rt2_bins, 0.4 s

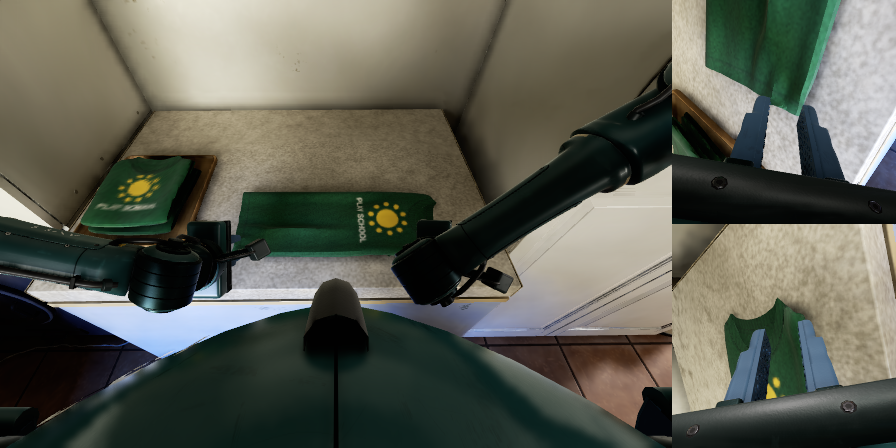R 385 -188 938, 60 -41 -69, -75 1 -66, 25. L 390 190 934, 67 1 -74, -74 1 -67, 24. Base. Head 0 52. Camera 104 0 1370, 62 0 -79, 0 -100 0

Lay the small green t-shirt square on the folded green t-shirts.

0 128 130 150 137 156 142 198 127 124 148 128 158 135 198 128 128 128 128 128
